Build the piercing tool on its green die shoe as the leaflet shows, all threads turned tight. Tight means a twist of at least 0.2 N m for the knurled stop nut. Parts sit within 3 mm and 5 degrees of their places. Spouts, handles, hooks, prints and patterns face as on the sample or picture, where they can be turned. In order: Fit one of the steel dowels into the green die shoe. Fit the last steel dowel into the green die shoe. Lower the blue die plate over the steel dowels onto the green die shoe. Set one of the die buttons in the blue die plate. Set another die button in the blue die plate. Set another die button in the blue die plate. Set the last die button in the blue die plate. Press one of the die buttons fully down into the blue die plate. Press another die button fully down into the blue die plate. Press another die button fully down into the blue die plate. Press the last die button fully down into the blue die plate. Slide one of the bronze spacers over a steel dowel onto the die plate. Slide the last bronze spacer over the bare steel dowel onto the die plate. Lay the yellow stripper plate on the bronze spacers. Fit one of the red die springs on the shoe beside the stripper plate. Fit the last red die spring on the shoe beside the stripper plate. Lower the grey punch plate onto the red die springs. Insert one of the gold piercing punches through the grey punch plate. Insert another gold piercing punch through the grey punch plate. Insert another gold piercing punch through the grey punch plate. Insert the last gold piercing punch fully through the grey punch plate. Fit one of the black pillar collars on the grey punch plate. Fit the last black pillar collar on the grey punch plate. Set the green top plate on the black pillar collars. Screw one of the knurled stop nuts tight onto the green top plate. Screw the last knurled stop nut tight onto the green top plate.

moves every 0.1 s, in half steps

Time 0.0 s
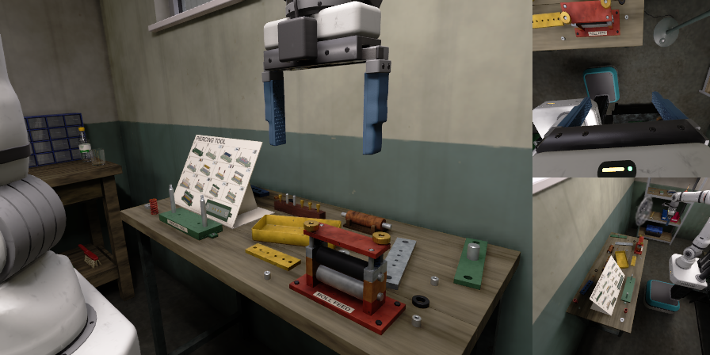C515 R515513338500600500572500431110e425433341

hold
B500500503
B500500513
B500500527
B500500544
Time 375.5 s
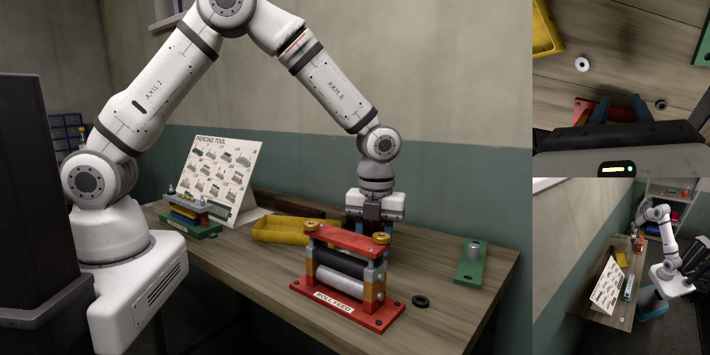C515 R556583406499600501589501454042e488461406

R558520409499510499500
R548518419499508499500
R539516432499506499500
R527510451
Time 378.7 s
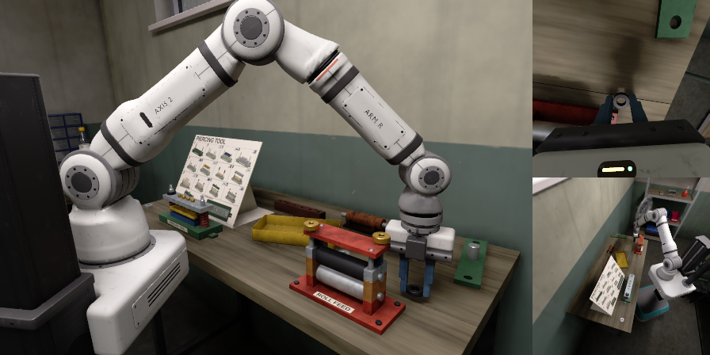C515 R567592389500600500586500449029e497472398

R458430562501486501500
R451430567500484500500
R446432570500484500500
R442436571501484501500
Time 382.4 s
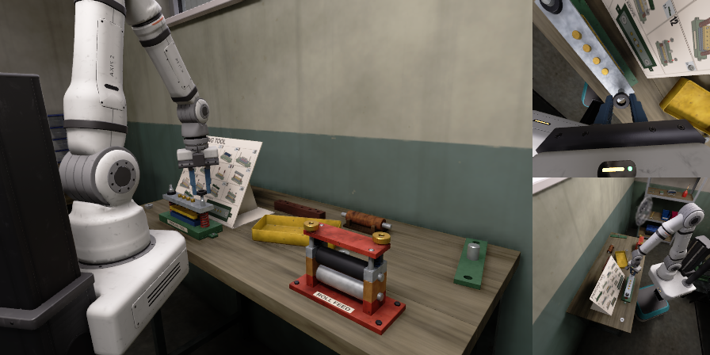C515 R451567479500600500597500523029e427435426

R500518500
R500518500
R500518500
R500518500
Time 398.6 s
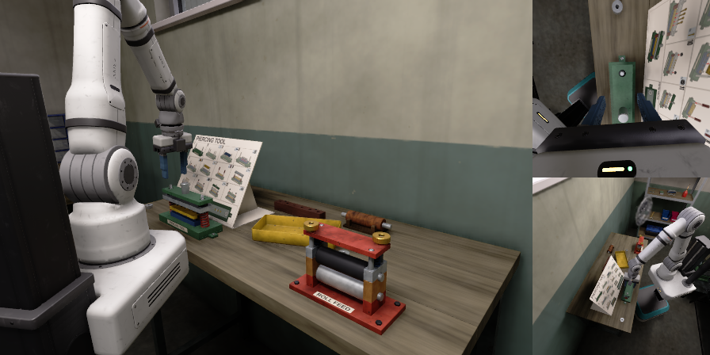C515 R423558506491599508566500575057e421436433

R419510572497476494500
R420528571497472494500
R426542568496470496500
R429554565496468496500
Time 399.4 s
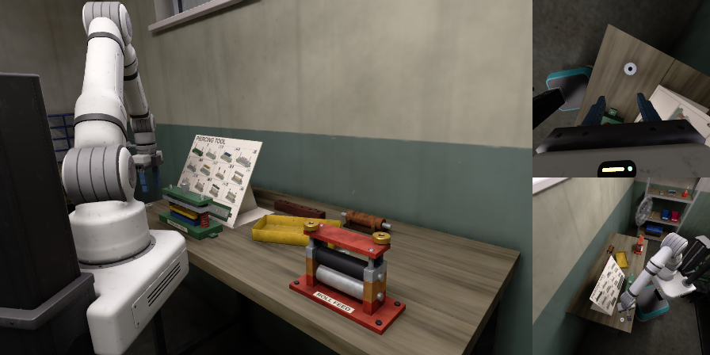C515 R393579535499600500526500596057e407453467

R454552555500474497500
R469538542501484499500
R480524528503492500500
R491512513
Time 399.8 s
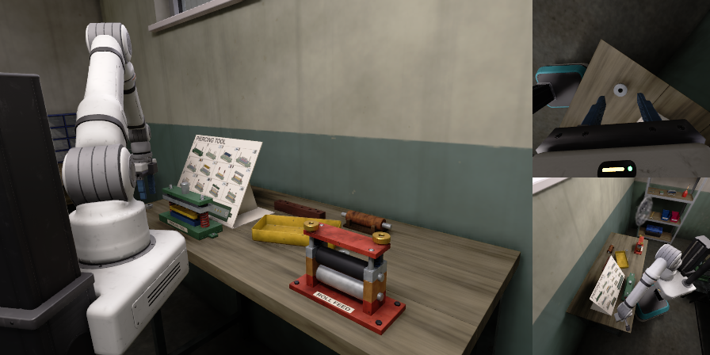C515 R386586543500600500516500599057e402463477

hold
R500500500500500500500
hold
hold
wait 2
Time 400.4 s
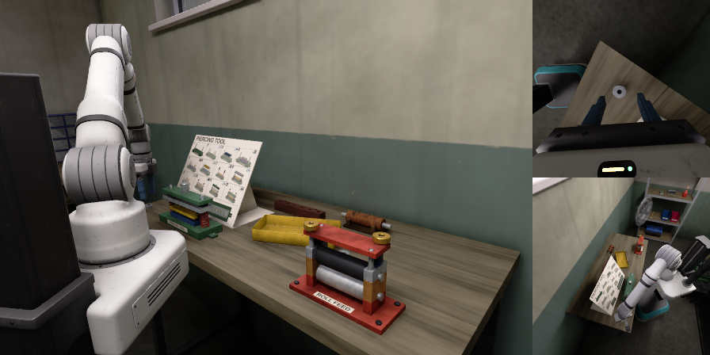C515 R386586543500600500516500599057e402463477

R498514496500500500486
R497530494
R497540494
R497540497
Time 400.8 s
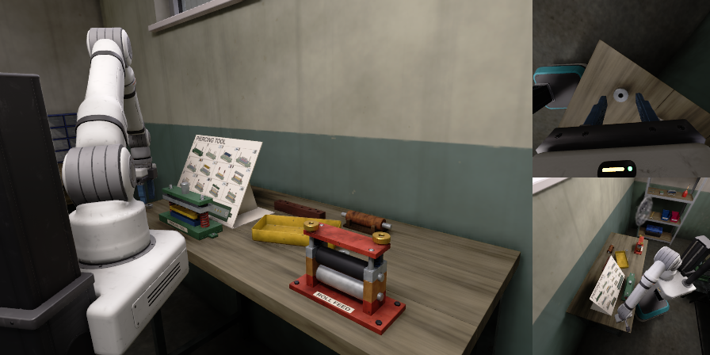C515 R386592542500600500516500599047e401466480

R499532499
R500522500
R500512500
hold
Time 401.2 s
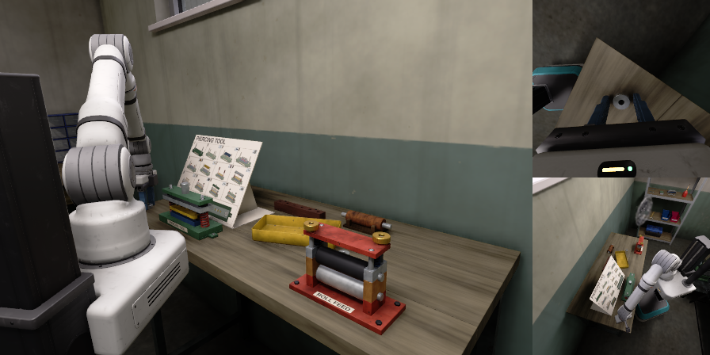C515 R386597542500600500516500599043e400469482

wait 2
R500498500500500500460
R500498500500500500460
R500498500500500500460
hold
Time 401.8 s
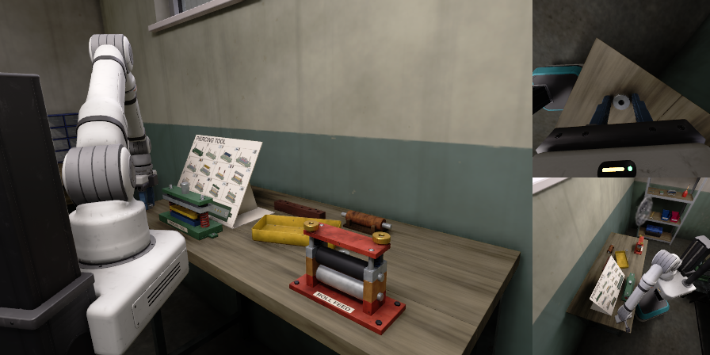C515 R386597542500600500516500599034e400469482

R500500500500500500466
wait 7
R500502500
hold
hold
R504486496500498500500
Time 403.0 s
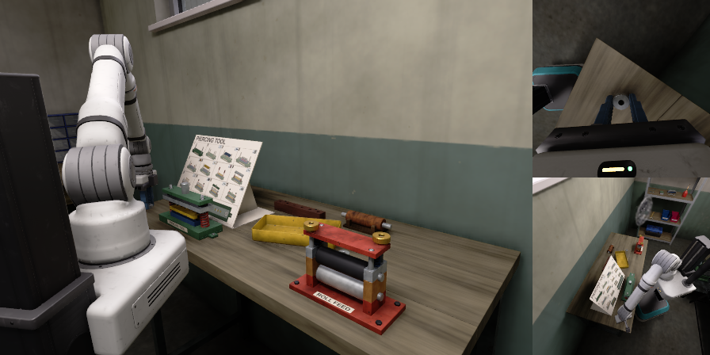C515 R386597542500600500516500599028e400469482

R508468494500494500500
R514448488500482500500
R516438482500472500500
R519436480500466500500
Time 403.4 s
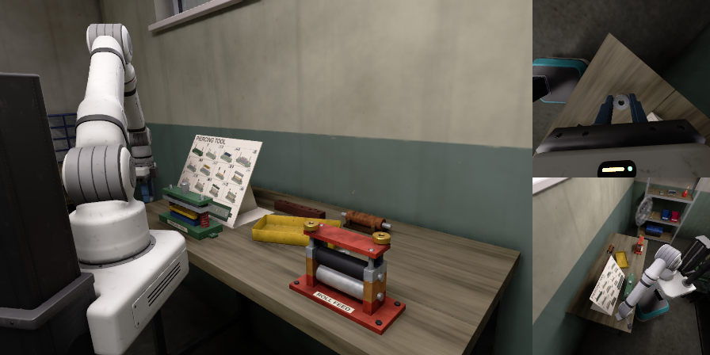C515 R388587540500600501503499600028e402462476

R522438479500466500500
R522442479497466500500
R522448477497464500500
R523452475500464500500
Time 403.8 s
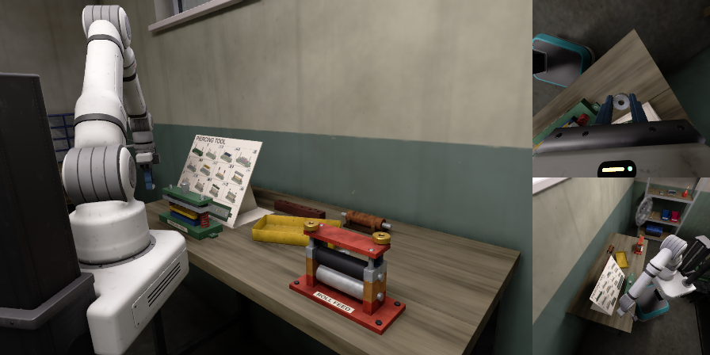C515 R393575535500600500477500597028e406454468

R525456474500466500500
R527460471500466500500
R529464469500464500500
R531468466500464500500
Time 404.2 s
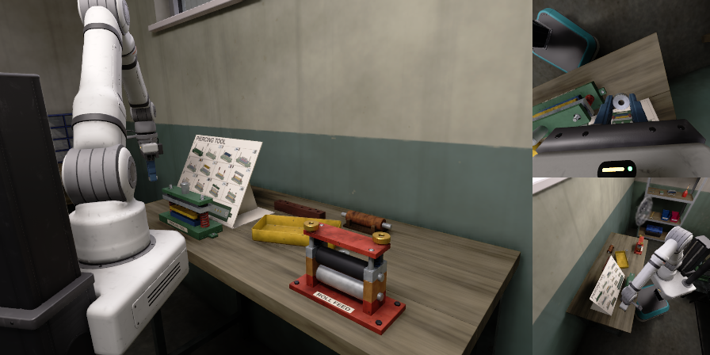C515 R398566529500600500453499588028e410448459

R534474466500466500500
R537480466500466500500
R540484466499464499500
R544490464499464499500
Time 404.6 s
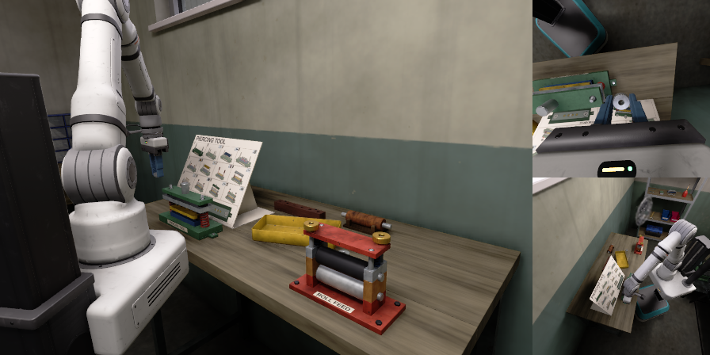C515 R406562522500600500431500573028e414443451

R545494463500466500500
R545498463500468500500
R544500464500472500500
R530506476500484500500
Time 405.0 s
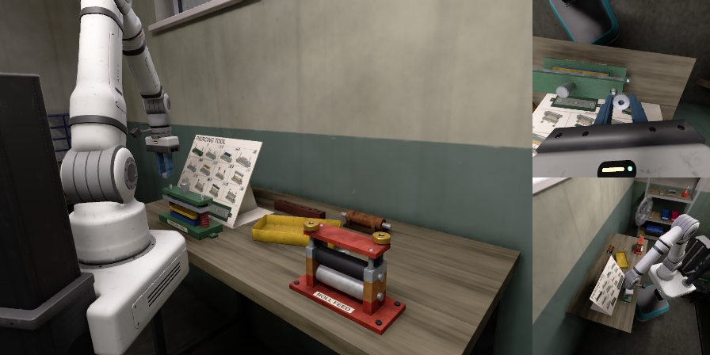C515 R416561514500600501416499554028e417440445

R517512488
hold
hold
hold
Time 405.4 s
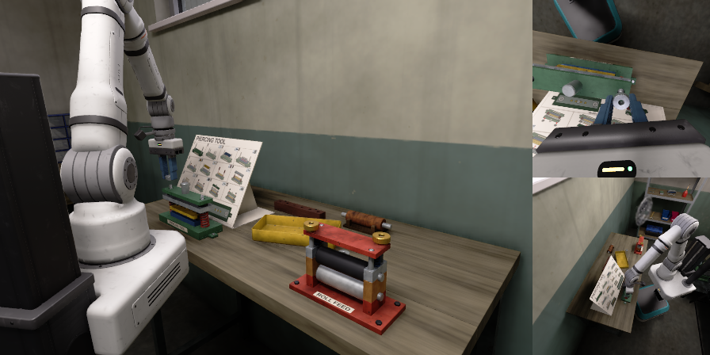C515 R418563513500600500415500553028e418440445

R499502499
R499504499
R500508500
R500512500
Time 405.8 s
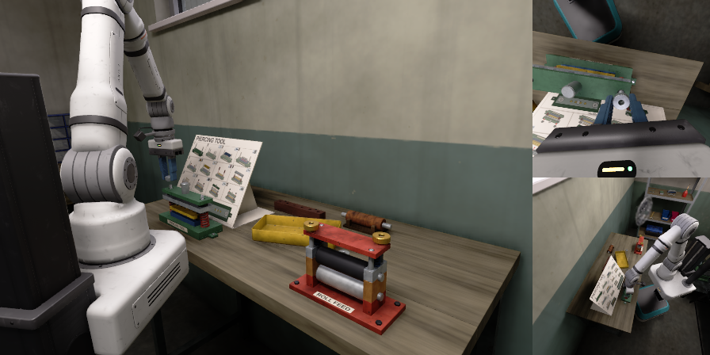C515 R418564512500600500415500553028e418440445

R500516500
R500516500
R500514500
R500512500500502500500
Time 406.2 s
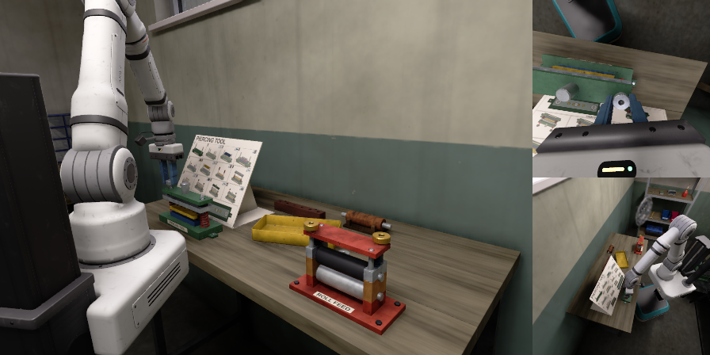C515 R418567512500600500415500553028e418441448

R500510500500520500500
R500504500500546500500
R500500503501574499500
R500498503501596499500
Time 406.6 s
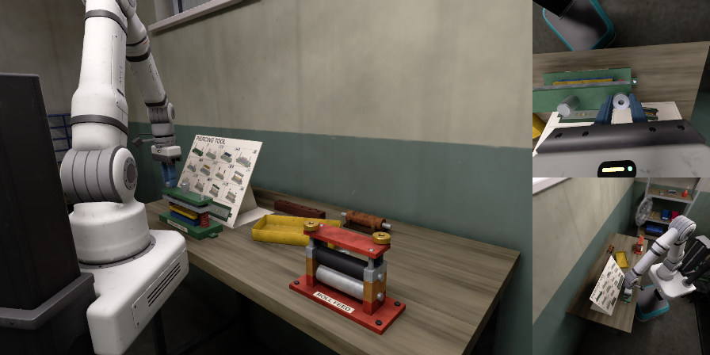C515 R418569512500600500436500576028e418442449

R501498501501604499500
R501498501501606499500
R501498501501608499500
R501498501500608500500
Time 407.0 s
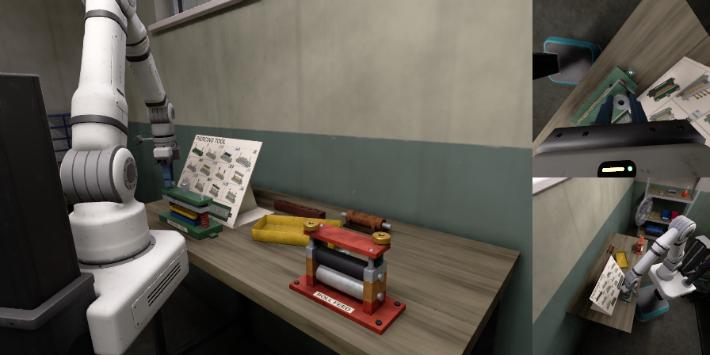C515 R418569512500600500508500600028e418442449

R501498501500606500500
R501498501499606499500
R500498500499606499500
R500498500499606499500
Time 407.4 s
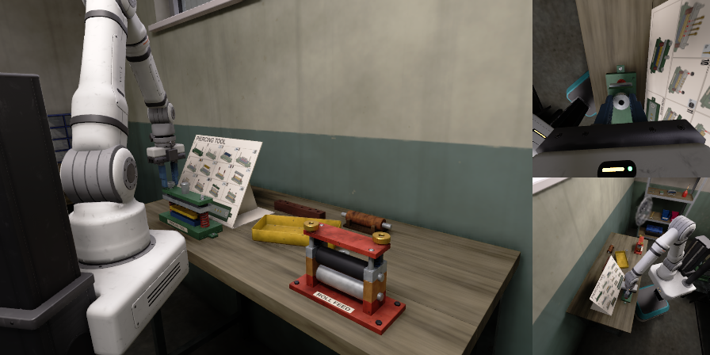C515 R418569513500600500576500565028e418442449

R500498500500608500500
R500498500500608500500
R500498500500606500500
R500498500500606500500
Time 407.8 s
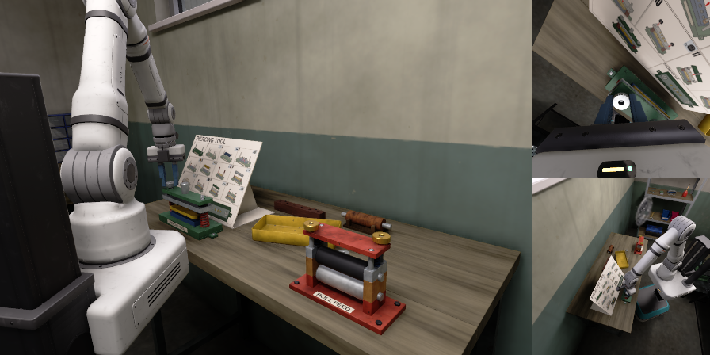C515 R418569513500600500600500491028e418442449

R499498499500608500500
R499498499500608500500
R499498499499606499500
R499498499499606499500
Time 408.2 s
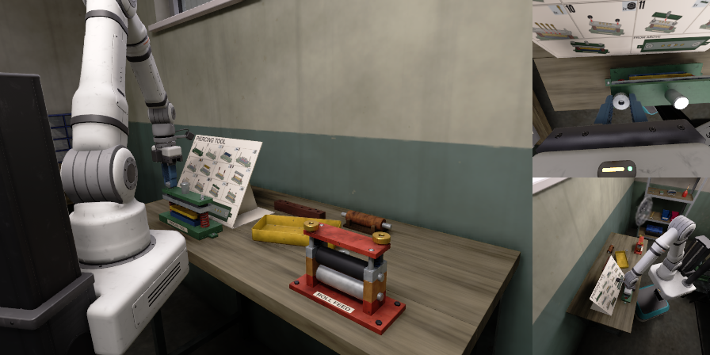C515 R418569513500600500564501423028e418442449

R499498499500606500500
R497498500500606500500
R497498500499608499500
R497496500499608499500
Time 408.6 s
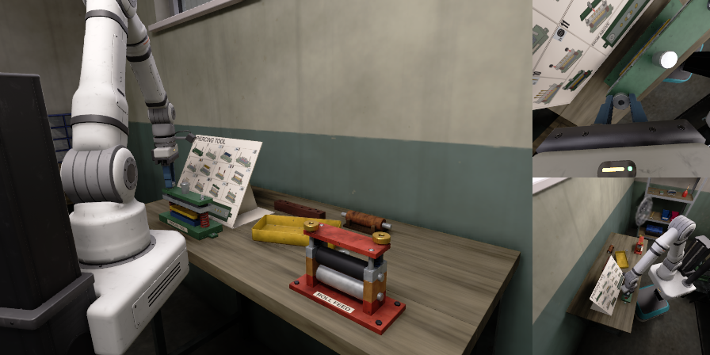C515 R418569512500600500490500401028e418442449

R497496500500606500500
R499496501500606500500
R499496501500606500500
R499496501500604500500
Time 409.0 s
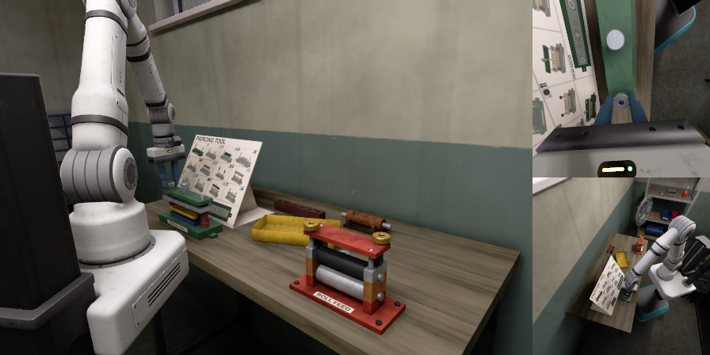C515 R418569512500600500423500437028e418442449

R499496501500586500500
R499496501500562500500
R499496501500534500500
hold
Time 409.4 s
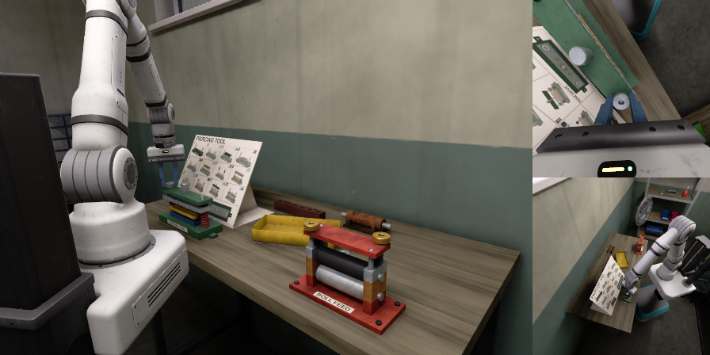C515 R418569512500600500402500480028e418442449

hold
hold
R500500500500500500500
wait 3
R499498501500486500511
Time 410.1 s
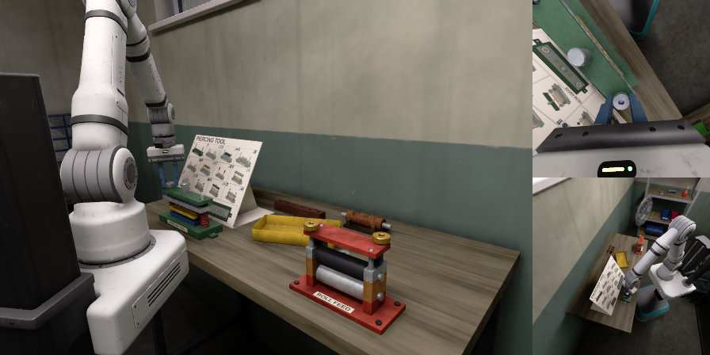C515 R418569512500600500402500480028e418442449

R499496501500468500500
R500496503500436500500
R499496501500408500500
R500500500499396501500
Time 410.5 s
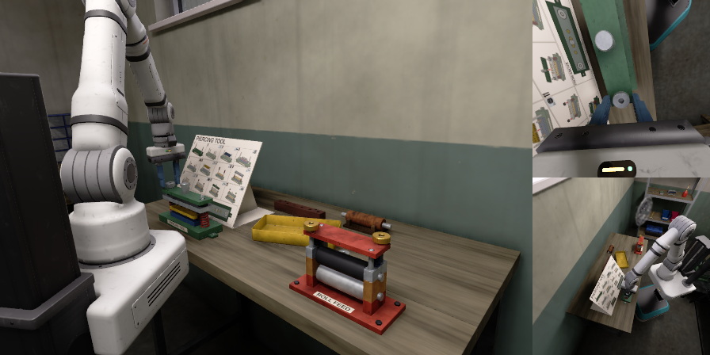C515 R418568512500600500425500433039e418442449

R500500500499394501500
R500500500500392500500
R500500500500392500500
R500500500500392500500
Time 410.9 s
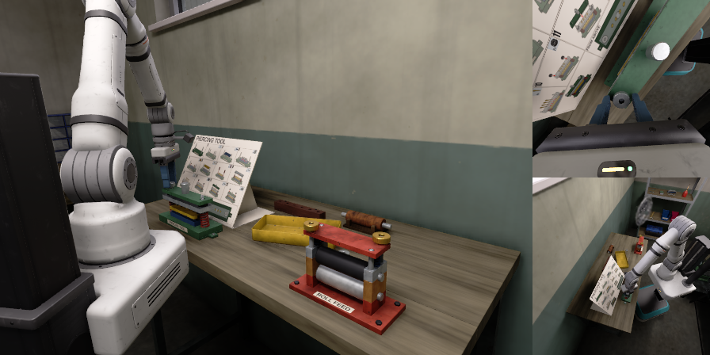C515 R418568513500600500495500400039e418442449

R500500500499392501500
R500500500499394501500
R500500500500394500500
R500500500500392500500
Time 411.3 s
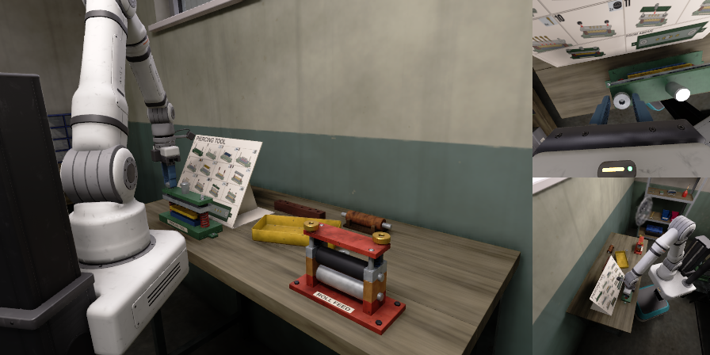C515 R418569513500600500568500427039e418442449

R500498500500392500500
R501498499499394501500
R501500499499394501500
R500500500500392500500
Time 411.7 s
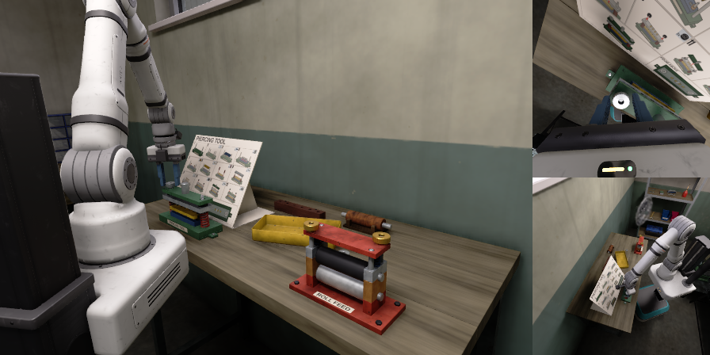C515 R418569513500600500600500497039e418442449

R499500501500392500500
R499500499500392500500
R500500500500394500500
R500498500500394500500
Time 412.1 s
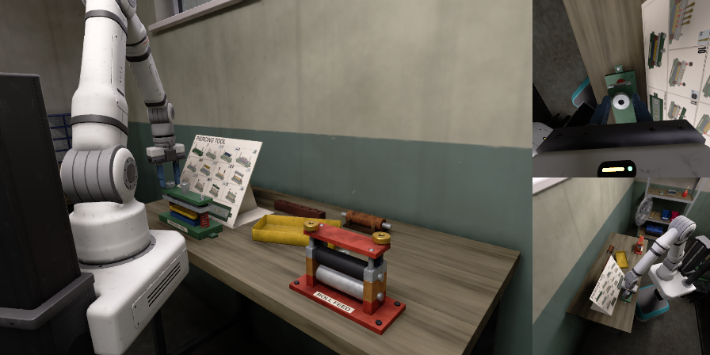C515 R418568513500600500572500569039e418442449

R500498500500392500500
R500500500499392501500
R501500499499394501500
R500500500500394500500
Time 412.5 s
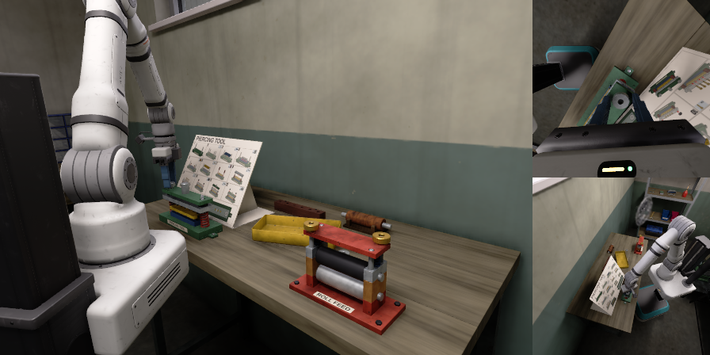C515 R418568513500600500502500600039e418442449

R500500500501392501500
R500500500500392500500
R501500499500392500500
R499500499500392500500
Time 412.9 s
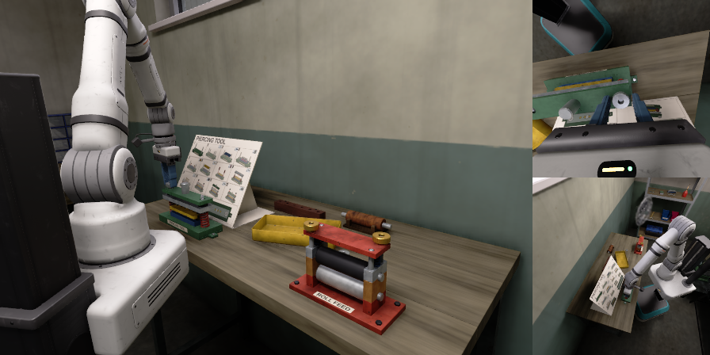C515 R418569512500600500429500571039e418442449

R500498500500398500500
R500498500500416500500
R500500500500438500500
R500500500500466500500
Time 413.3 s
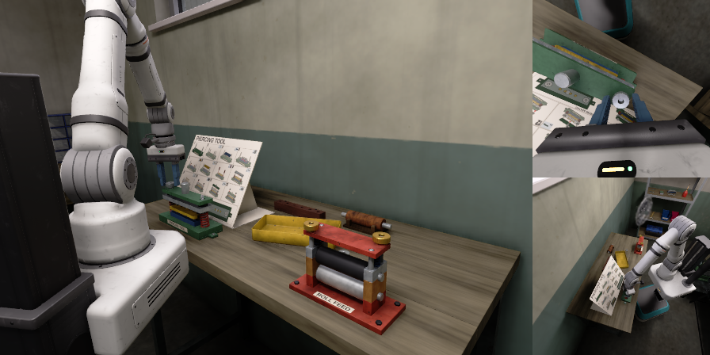C515 R418568512500600500403500523039e418442449

hold
hold
hold
R500502497500500500461
R500506497500504500500
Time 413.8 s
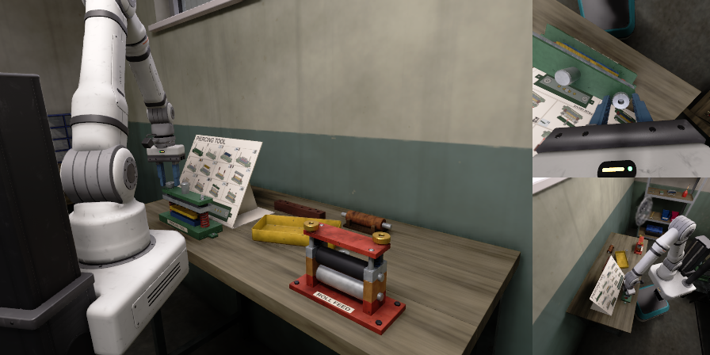C515 R418569512500600500402500521034e418442449

R501504499500522500500
R501502499500544500500
R500500500500572500500
R500500500500594500500
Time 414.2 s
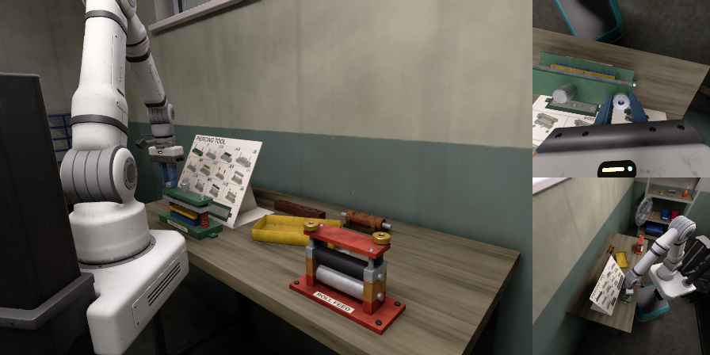C515 R418569512500600500418500558028e418442449

R501500499500604500500
R501500499500606500500
R501500499500606500500
R501500499500606500500
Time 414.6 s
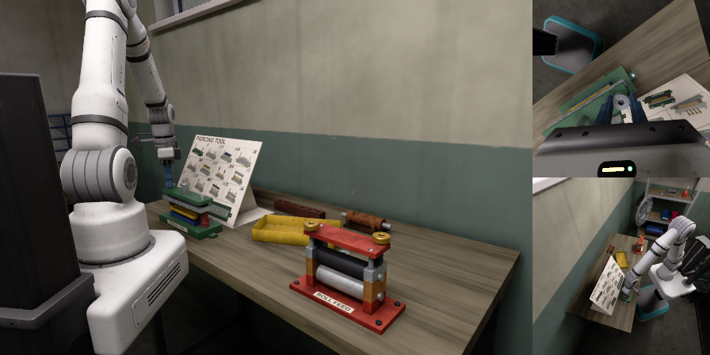C515 R418569512500600500483500598028e418442449

R501500499500606500500
R501500499500606500500
R501500499500606500500
R501500499500606497500
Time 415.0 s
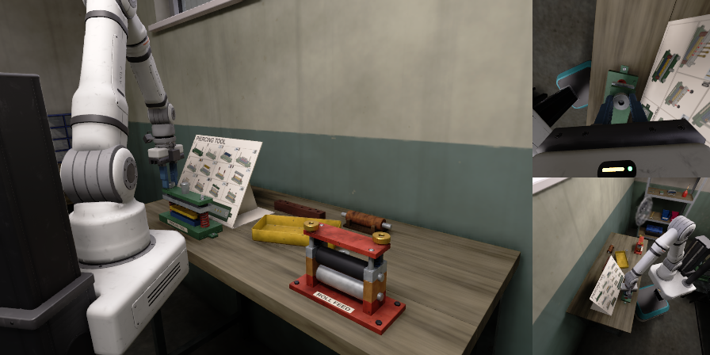C515 R418569512499600500557500582028e418442449

R501500499500604497500
R501500499500604500500
R500500497500606500500
R500500497500606500500
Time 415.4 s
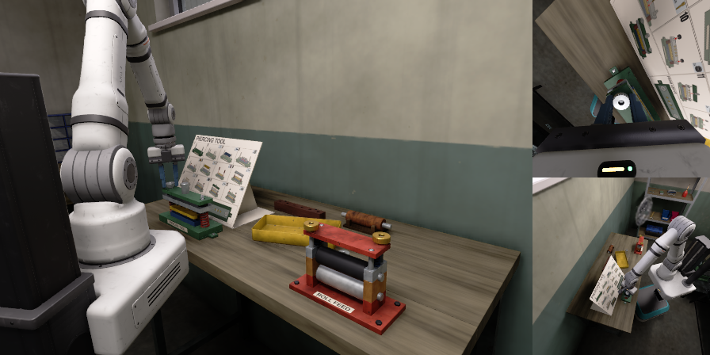C515 R418569513499600500598501518028e418442449

R500500497500606500500
R500500497499606499500
R500500497499606499500
R500500497499606499500
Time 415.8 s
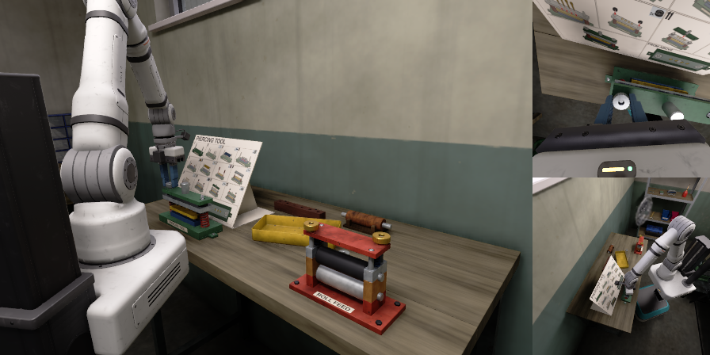C515 R418569513499600500582501443028e418442449

R500500497499606499500
R500500497499604499500
R500500497499604499500
R500500497499606499500
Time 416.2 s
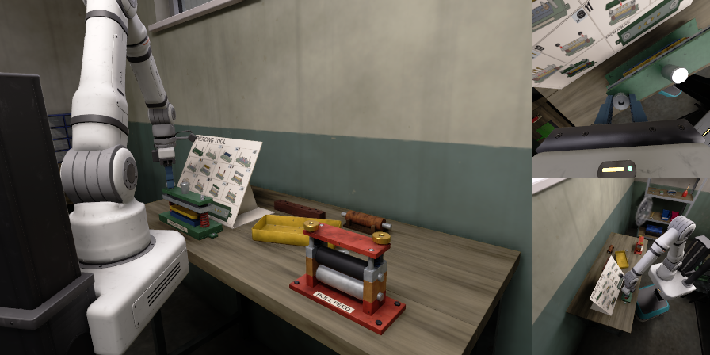C515 R418569512499600501519501402028e418442449

R500500497499606499500
R499500499499606499500
R499498499499606499500
R499498499499606499500
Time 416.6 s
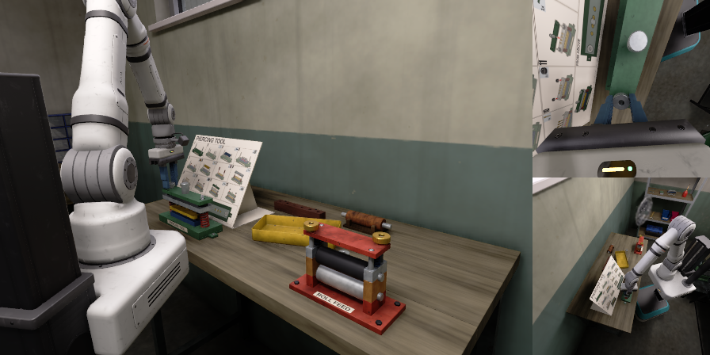C515 R418569512500600501444501417028e418442449

R499498499500606500500
R499498499500602500500
R499498499500584500500
R500498500500560500500
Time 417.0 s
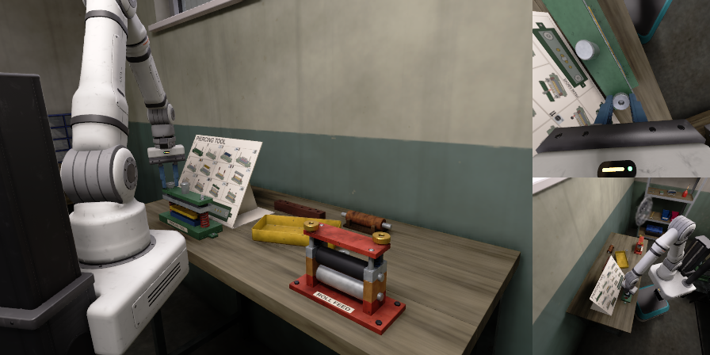C515 R418569512500600501405500470028e418442449

R500498500499532501500
R500498500500512500500
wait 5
R500496500
hold
hold
